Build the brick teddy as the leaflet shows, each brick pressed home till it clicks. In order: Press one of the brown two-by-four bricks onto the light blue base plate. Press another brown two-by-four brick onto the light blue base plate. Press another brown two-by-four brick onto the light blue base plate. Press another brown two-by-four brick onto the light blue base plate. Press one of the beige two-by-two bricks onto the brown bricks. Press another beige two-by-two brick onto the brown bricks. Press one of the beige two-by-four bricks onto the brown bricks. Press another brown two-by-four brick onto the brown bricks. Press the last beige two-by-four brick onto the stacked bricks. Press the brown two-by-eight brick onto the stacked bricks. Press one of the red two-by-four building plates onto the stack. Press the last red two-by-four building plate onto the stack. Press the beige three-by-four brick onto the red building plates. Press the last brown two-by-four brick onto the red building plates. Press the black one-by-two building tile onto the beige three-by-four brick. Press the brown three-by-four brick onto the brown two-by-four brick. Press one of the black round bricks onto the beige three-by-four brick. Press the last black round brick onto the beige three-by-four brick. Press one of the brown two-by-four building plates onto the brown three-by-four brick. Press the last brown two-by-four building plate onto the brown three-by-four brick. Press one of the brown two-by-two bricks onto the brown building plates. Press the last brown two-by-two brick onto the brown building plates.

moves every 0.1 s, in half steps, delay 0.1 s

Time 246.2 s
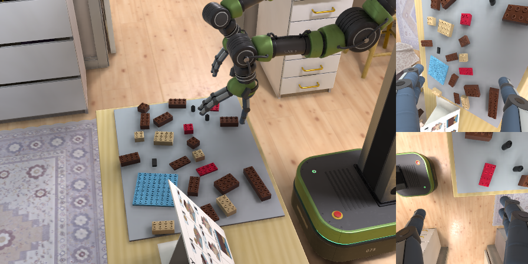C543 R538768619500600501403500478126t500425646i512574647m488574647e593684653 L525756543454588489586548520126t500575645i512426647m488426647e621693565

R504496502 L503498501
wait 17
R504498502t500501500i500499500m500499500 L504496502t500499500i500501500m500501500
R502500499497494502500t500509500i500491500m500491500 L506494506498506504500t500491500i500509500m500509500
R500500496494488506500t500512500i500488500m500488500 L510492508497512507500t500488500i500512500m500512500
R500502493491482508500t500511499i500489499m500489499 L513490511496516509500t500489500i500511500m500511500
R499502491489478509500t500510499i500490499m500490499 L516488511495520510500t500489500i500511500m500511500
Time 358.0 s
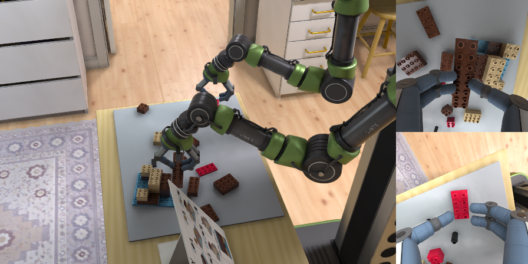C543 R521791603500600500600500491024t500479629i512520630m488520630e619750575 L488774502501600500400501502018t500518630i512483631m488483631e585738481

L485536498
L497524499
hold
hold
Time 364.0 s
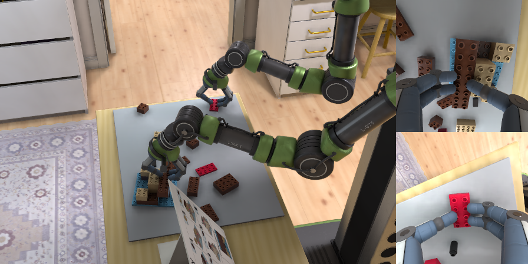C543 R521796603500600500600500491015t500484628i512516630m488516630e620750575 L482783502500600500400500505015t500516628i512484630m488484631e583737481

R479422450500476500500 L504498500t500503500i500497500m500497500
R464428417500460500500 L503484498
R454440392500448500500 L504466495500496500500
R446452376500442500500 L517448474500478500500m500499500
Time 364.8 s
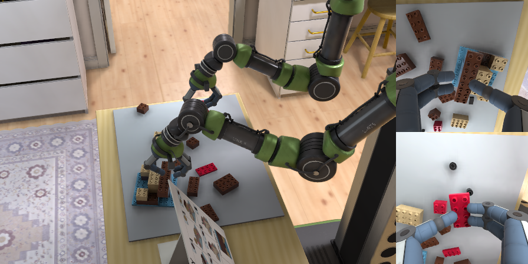C543 R507777573500600501592500540015t500484628i512516630m488516630e603750578 L487773494500600500402500480022t500520629i512481630m488480631e587739479

R442470365497436499500 L549474423500434500500
R440472366498436501500 L538482442499448498500
R441474367498436501500 L526488458499462498500
R443474366498436501500 L516492476
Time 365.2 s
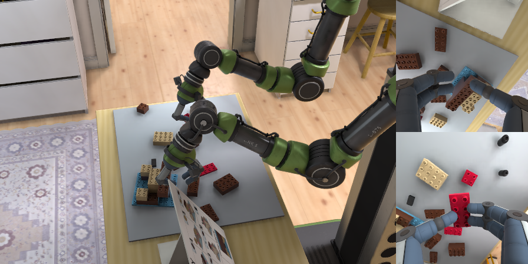C543 R497773551500600501571500571015t500484628i512516630m488516630e587748574 L495769482499600501415500447024t500521629i512480630m488480631e590741477

R443476366498436501500
R443478366498436501500
R443480366498436501500
R443486366498436501500
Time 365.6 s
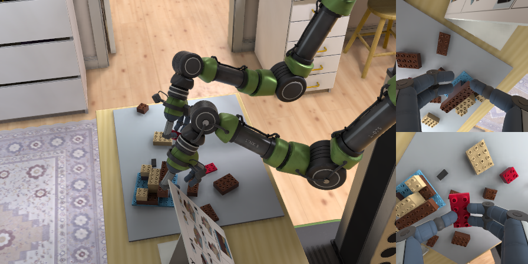C543 R487769529500600501540499592015t500484628i512516630m488516630e570741566 L496768480500600500419500442024t500521629i512480630m488480631e591741476

R446494372498440501500
R459520401500452500500
R475544436500470500500
R489554470498484501500
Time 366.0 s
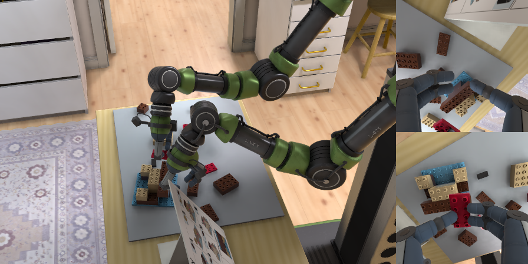C543 R478770509500600501509499600015t500484629i512516630m488516630e558732557 L496768479500600500419500442024t500521629i512480630m488480631e591741476

R497548488
R502530499498498501500
hold
L503500501
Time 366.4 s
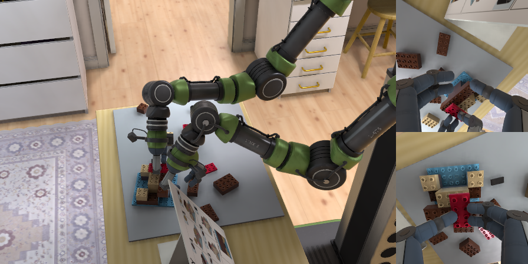C543 R477777506500600500504500600015t500484628i512516630m488516630e558732557 L496768480500600500419500442024t500521629i512480630m488480631e591741476

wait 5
R501498502
hold
hold
R504502502
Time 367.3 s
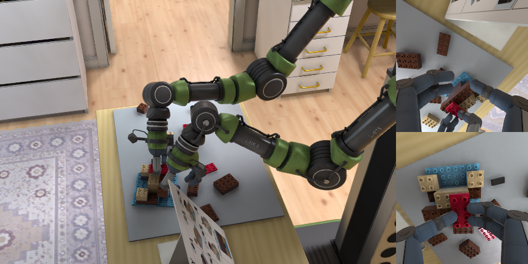C543 R477778506500600500504500600015t500484629i512516630m488516630e558732557 L496768480500600500419500442024t500521629i512480630m488480631e591741476

R504504502
R504508502
R503508501
R503508501
